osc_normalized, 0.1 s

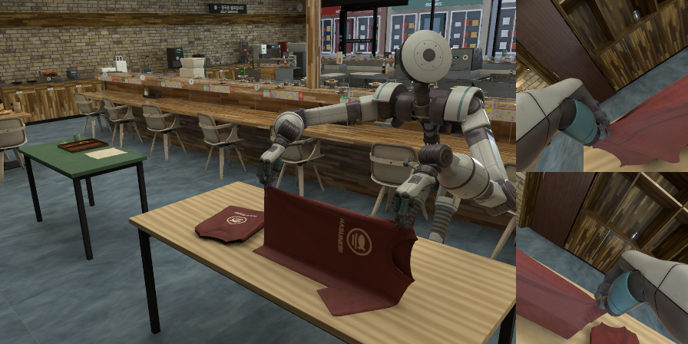R 896 -289 304, 20 0 -98, 98 0 20, 0, tips 20 49 153, 30 61 155, 5 60 153. L 903 327 303, 21 0 -98, -98 1 -21, 0, tips 22 -44 154, 31 -64 155, 7 -63 154. Base. Camera 2153 931 909, -67 -68 -30, -71 71 -4

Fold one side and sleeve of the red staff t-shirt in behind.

[0.000, 0.000, 0.000, 0.000, 0.000, 0.000, 1.00, 0.000, 0.000, 0.000, 0.000, 0.000, 0.000, 0.000, 0.000, 0.000, 0.000, 0.000, 0.000, 0.000, 0.000, 0.000, 1.00, 0.000, 0.000, 0.000, 0.000, 0.000, 0.000, 0.000, 0.000, 0.000, 0.000, 0.000, 0.000]
